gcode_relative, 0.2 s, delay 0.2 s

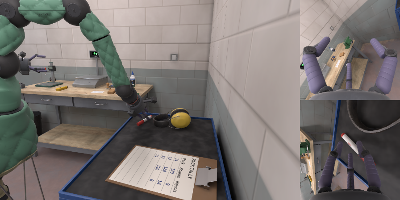R 420 -605 39, 66 -20 -72, -59 -73 -35, 40. L 533 96 279, 60 -80 -7, -78 -56 -27, 102. Camera -477 -855 391, 93 23 -28, 24 -97 0

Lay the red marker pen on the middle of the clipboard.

T1 G91 G1 X0.4 Y-0.5 Z-2.5 A0.0 B0.0 C0.0 S37.6
